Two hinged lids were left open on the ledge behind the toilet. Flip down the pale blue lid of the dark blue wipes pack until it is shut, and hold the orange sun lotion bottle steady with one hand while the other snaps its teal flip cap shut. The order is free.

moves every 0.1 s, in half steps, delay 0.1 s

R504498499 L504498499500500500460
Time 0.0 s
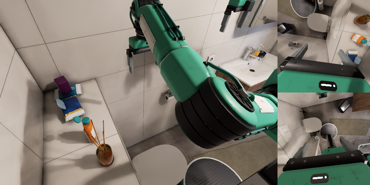C543 R609563425499600500590501544110e698525447 L504583372500600499410499456110e532548285

L493502498500504503460
L473508498497510508460
L452518499495516513460
L434524500494522517460
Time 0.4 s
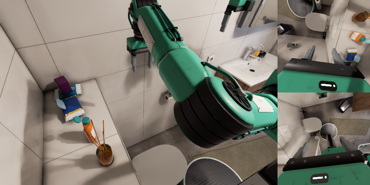C543 R610562424499600500590500544110e698525447 L500584372496600498408495460050e532549286

L419530500492526521460
L414530499492528524500
L412530501492530524500
L414530499492530524500
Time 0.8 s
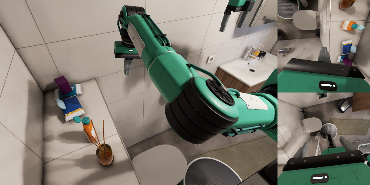C543 R609563425499600500590500544110e698525447 L482591372481598495404481479000e529551289

L414530499492530524500
L412530501492530524500e487508518
L414528502492528524500e487510518
L414528502492528524500e485514517
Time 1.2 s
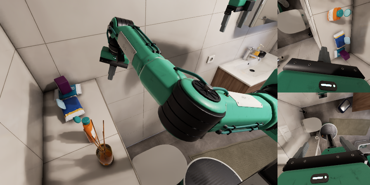C543 R609562424499600500590500544110e698525447 L466597373467594494406467498000e526554292

L414530502491530525500
L414528502491530525500
L414528502492530524500
L412528504492530524500
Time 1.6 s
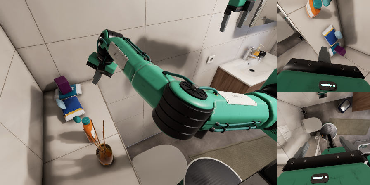C543 R609562425499600500590500544110e698524447 L447604374452587497414453520000e523557295

L414526505494530525500
L415526504494530525500
L415526504492530524500
L415526504492530524500
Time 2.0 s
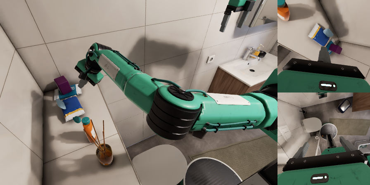C543 R609562425499600500590500544110e698524447 L426611375437578505431441542000e519563298

L419524505494528522500
L424524504494526522500
L436518503495522521500
L453512503498518516500
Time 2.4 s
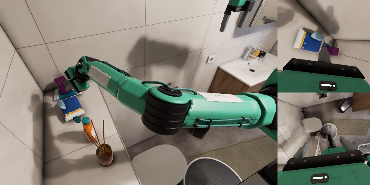C543 R609562425499600500590500544110e698524447 L408617376428568514450436558000e516567303

L474504502500510508500
hold
L504494499500502503500
hold
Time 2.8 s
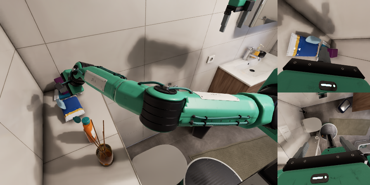C543 R609562425499600500590500544110e698524447 L403619376426565518457434561000e515569306

hold
L496504493
L485514484
L474528473500498500500
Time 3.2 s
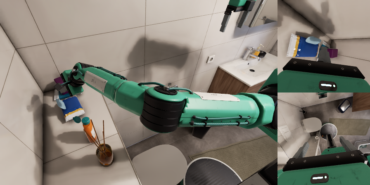C543 R610562425499600500590500544110e698524447 L402620376426564518458434562000e515570306

L463538464
L458540462
L461536465501500501500
L467530477
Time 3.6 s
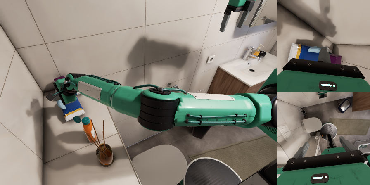C543 R609562425499600500590500544110e698524447 L393628369426565518457434561000e513574309

L471526489
L475522499
L479520504
L497508508
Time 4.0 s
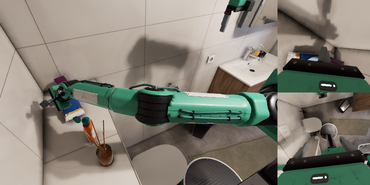C543 R609562424499600500590500544110e698524447 L387634367426564518457434561000e511579317

L522492517
L538482519
L539482515
L536492515
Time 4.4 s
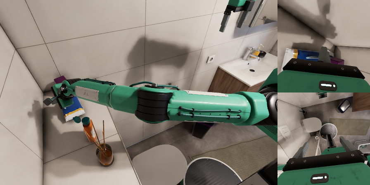C543 R609562424499600500590500544110e698524447 L389634371425564518458433561000e511578318

L536502521
L543512528
L549524531
L545528526
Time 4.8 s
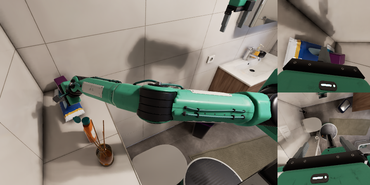C543 R610562424499600500590500544110e698525447 L395634375425564518458433561000e512574315

L534526518e501490516
L522520509e500494517
L514516503e498500516
L507512499e495508513
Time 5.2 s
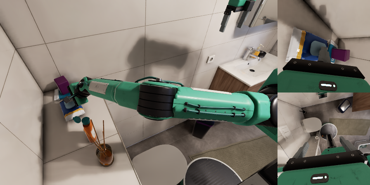C543 R609563425499600500590500544110e698525447 L402640380425564518458433561000e513571315

hold
hold
hold
L509478497499500499500
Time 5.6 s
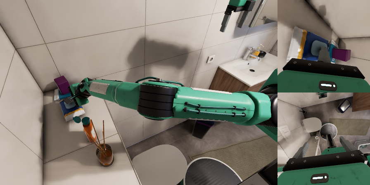C543 R610562424499600500590500544110e698525447 L402641380425563518458433561000e513572316

L519456493497500500540
L548448490487502501540
L582458482476504504540
L605472480469506505540
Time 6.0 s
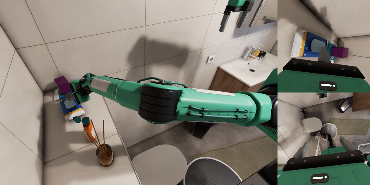C543 R609563425500600500590500544110e698525447 L408634379425564515459437566000e514569311

L612488476463506505540
L610496467460506505540
L599496458460506505540
L589496443459506506540e531438492
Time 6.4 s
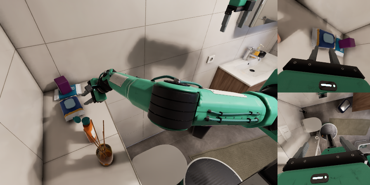C543 R610562425499600500590500544110e698525447 L429632373422563502465454581049e519561301

L578494428459504506533e535434497
L570492411460504505500e538436494
L560492401462504506500e540440492
L552492398463506505500
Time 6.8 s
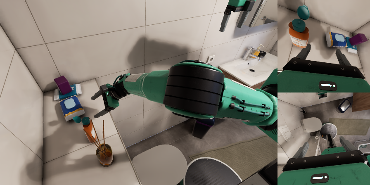C543 R609563425499600500590500544110e698525447 L443631361420558490469474591090e527547298

L543494403465504503500
L533494422470502504500
L524496444479502504500
L515496469
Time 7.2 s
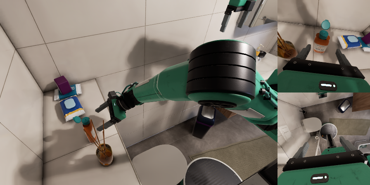C543 R610562424499600500590500544110e698525447 L452630341416551479474497596090e535537296

hold
hold
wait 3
L507496499
L507494499
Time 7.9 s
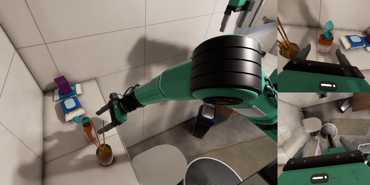C543 R609562425499600500590500544110e698525447 L452630338416550478474499597090e537535296

hold
hold
hold
L486506497500502500500
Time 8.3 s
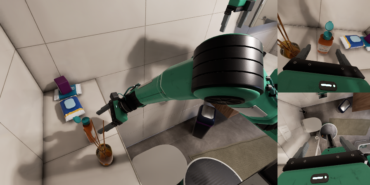C543 R609562425499600500590500544110e698525447 L453629338416550478474499597090e537535296

L468514495499506499500
L451524492499506499500
L444528490500506500500
L448526489
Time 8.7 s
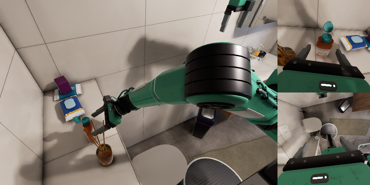C543 R609562425499600500590500544110e698525447 L445633337416550480477500597090e534538296

L459522489
L472516491
L480512494500502503460
L489506497499502501460
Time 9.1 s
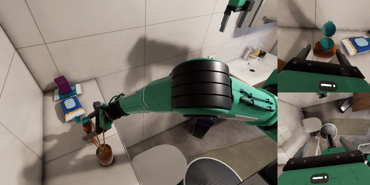C543 R609562425499600500590500544110e698525447 L436638335416550481478500598089e529545296

L494500497500500500460
L501498499500500500460
L504498499500500500490
L504498499500500500490
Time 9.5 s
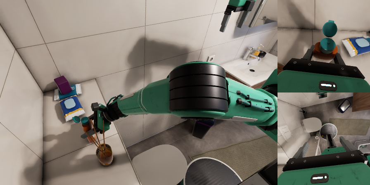C543 R609562425499600500590500544110e698525447 L434639335415550481479501598063e528547296

L504498499500500500490
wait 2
L504476499
L510456504500502500500
L532456530501512501500
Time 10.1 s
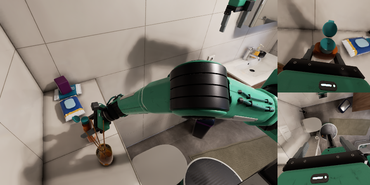C543 R609563425499600500590500544110e698525447 L434638335416550481479501598062e529546296

L558476561500522500500
L573492577500530500500
L576504582500532500500
L577510584501532501500
